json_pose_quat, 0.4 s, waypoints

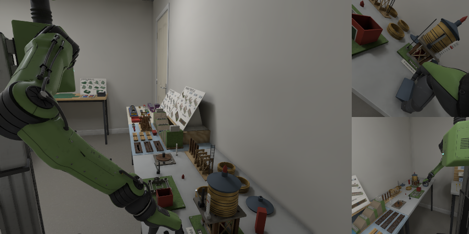R 240 -570 20, -7 -18 -98, 95 -33 0, 36, tips 15 12 124, 15 83 125, 6 44 69, -10 41 61. Base. Camera -9 -927 524, 58 78 -26, 81 -59 3
{"arm": {"position": [0.240, -0.570, 0.020], "rotation": [0.054, 0.810, 0.578, -0.079], "gripper": 0.036, "thumb": [0.015, 0.012, 0.124], "index": [0.015, 0.083, 0.125], "middle": [0.006, 0.044, 0.069], "ring": [-0.010, 0.041, 0.061]}, "base": [0.000, 0.000, 0.000]}

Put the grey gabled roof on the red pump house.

{"arm": {"position": [0.240, -0.571, 0.042], "rotation": [0.040, 0.804, 0.586, -0.094], "gripper": 0.021, "thumb": [0.015, 0.021, 0.124], "index": [0.016, 0.074, 0.124], "middle": [0.006, 0.044, 0.065], "ring": [-0.010, 0.042, 0.057]}}
